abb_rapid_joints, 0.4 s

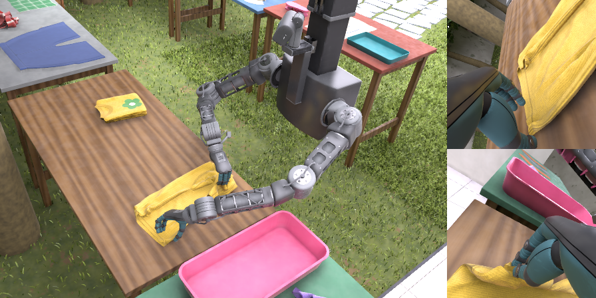R joints 51 33 -65 107 73 -60 -21, 445 25 74, 1 9 -100, 13 99 9, 0, tips 16 42 123, 22 52 126, 3 48 126, -13 47 122. L joints 69 21 -73 44 98 -42 -70, 763 141 47, 37 4 -93, -33 94 -10, 50, tips 15 -14 124, 21 -80 126, 4 -79 125, -13 -79 122. Torso joints 293. Base. Camera 1225 1095 1335, -45 -63 -63, -84 54 6
T_ROB_R: MoveAbsJ [51.0,32.9,-65.4,107.4,73.3,-60.0,-20.7], vmax, fine, tool0;
T_ROB_R: g_MoveTo 0.0;
T_ROB_R: Set_thumb [15.7,41.8,123.4];
T_ROB_R: Set_index [21.9,52.0,126.2];
T_ROB_R: Set_middle [2.8,48.2,125.8];
T_ROB_R: Set_ring [-12.7,46.8,121.9];
T_ROB_L: MoveAbsJ [69.0,21.0,-73.0,44.1,98.2,-41.7,-69.7], vmax, fine, tool0;
T_ROB_L: g_MoveTo 50.4;
T_ROB_L: Set_thumb [14.9,-14.2,124.4];
T_ROB_L: Set_index [20.7,-79.8,125.8];
T_ROB_L: Set_middle [3.6,-79.4,125.2];
T_ROB_L: Set_ring [-12.8,-79.4,121.8];
Set_torso [292.8];
Set_base [0.0,0.0,0.0];

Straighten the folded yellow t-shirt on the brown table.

T_ROB_R: MoveAbsJ [49.9,36.9,-63.2,107.4,79.2,-60.0,-28.2], vmax, fine, tool0;
T_ROB_R: g_MoveTo 0.2;
T_ROB_R: Set_thumb [21.2,80.0,99.9];
T_ROB_R: Set_index [18.0,24.9,112.0];
T_ROB_R: Set_middle [5.7,35.0,118.2];
T_ROB_R: Set_ring [-12.6,46.4,121.6];
T_ROB_L: MoveAbsJ [68.9,22.8,-72.8,46.0,98.5,-43.1,-68.7], vmax, fine, tool0;
T_ROB_L: g_MoveTo 50.3;
T_ROB_L: Set_thumb [15.1,-14.3,124.4];
T_ROB_L: Set_index [20.7,-79.7,125.8];
T_ROB_L: Set_middle [3.7,-79.4,125.1];
T_ROB_L: Set_ring [-12.7,-79.5,121.8];
Set_base [-0.1,0.0,0.0];
